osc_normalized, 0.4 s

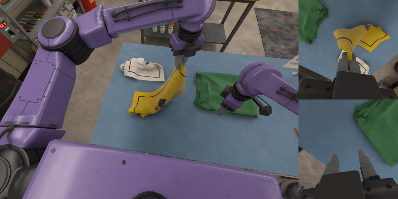R 378 -264 1025, 0 0 -100, 85 -53 0, 47. L 480 -55 1148, 0 0 -100, -43 90 0, 7. Base. Head 9 63. Camera 113 9 1536, 45 7 -89, 15 -99 0

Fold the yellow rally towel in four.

[0.000, 0.000, 0.000, 0.000, 0.000, 0.000, 0.00, -0.106, 0.058, -0.182, 0.000, -0.001, 0.270, 0.87, 0.000, 0.000, 0.000, 0.000, 0.000]
